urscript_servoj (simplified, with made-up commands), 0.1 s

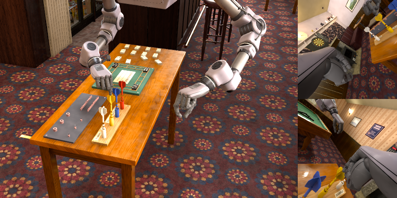R joints -34 3 110 -115 49 97, 274 -61 178, 24 31 -92, 57 72 39, 0, tips 21 44 81, 20 46 124, 5 43 74, -11 40 66, -27 38 60. L joints -34 46 104 -76 25 83, 350 301 213, 43 -6 -90, -55 78 -31, 12, tips 15 -33 124, 22 -61 125, 5 -60 125, -11 -40 66, -27 -38 59. Torso joints 657. Base. Camera 1405 571 940, -79 -31 -52, -38 93 2
right: servoj([-0.5875, 0.0462, 1.9128, -2.0122, 0.8635, 1.6976])
right: rq_move(255)
right: set_thumb([0.021, 0.044, 0.081])
right: set_index([0.020, 0.046, 0.124])
right: set_middle([0.005, 0.043, 0.074])
right: set_ring([-0.011, 0.040, 0.066])
right: set_little([-0.027, 0.038, 0.060])
left: servoj([-0.5888, 0.7959, 1.8187, -1.3346, 0.4409, 1.4569])
left: rq_move(222)
left: set_thumb([0.015, -0.033, 0.124])
left: set_index([0.022, -0.061, 0.125])
left: set_middle([0.005, -0.060, 0.125])
left: set_ring([-0.011, -0.040, 0.066])
left: set_little([-0.027, -0.038, 0.059])
set_torso([0.657])
set_base([0.000, 0.000, 0.0000])

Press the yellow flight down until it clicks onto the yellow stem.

right: servoj([-0.5934, 0.0393, 1.8941, -2.0035, 0.8559, 1.6697])
right: set_index([0.020, 0.045, 0.124])
right: set_middle([0.005, 0.043, 0.075])
left: servoj([-0.5905, 0.7974, 1.8201, -1.3333, 0.4394, 1.4568])
left: set_index([0.021, -0.060, 0.125])
set_base([0.000, 0.000, 0.0001])
